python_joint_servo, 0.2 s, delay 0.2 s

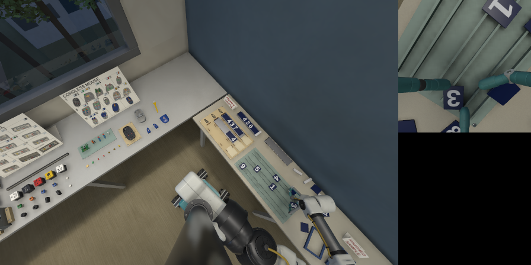R joints 68 79 -105 118 67 -60 50, 398 -425 11, 0 1 -100, 100 -6 0, 45, tips 0 -29 168, 25 15 168, -25 15 167. Torso joints 453. Base. Camera 18 27 1144, 26 26 -93, 69 -72 -1
arm.servo_j([1.194, 1.380, -1.831, 2.066, 1.163, -1.055, 0.867])
arm.gripper.move(0.045)
arm.move_thumb(0.000, -0.029, 0.168)
arm.move_index(0.025, 0.015, 0.168)
arm.move_middle(-0.025, 0.015, 0.167)
torso.move(0.453)
base.move(0.000, 0.000, 0.000)

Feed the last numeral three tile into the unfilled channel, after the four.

arm.servo_j([1.174, 1.410, -1.827, 2.020, 1.180, -1.029, 0.826])
arm.gripper.move(0.046)
arm.move_thumb(0.000, -0.029, 0.167)
arm.move_index(0.026, 0.016, 0.168)
